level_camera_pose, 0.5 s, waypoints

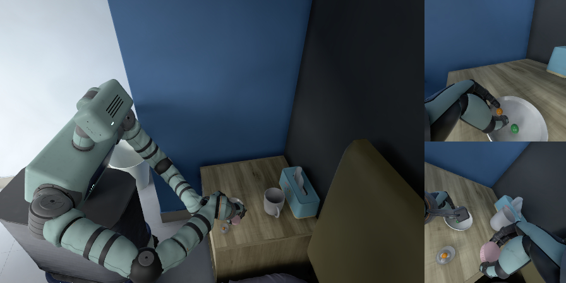R 59 931 621, 0 100 0, 77 0 64, 35, tips 12 15 105, 20 62 105, 5 63 106. L 38 1046 783, 70 72 4, 6 0 -100, 10, tips 14 -24 104, 13 -55 105, 5 -37 62. Base. Camera 1546, -2 65 76, 100 3 0
R515733405500600500577500564035t500500500i500500500m500500500 L510762446570572504506500400010t500500500i500500500m500500500 B500500500

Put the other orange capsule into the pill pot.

R515733405500600500577500564020t501512498i499495499m500495499 L510762446570572504506500400004t499496500i500504500
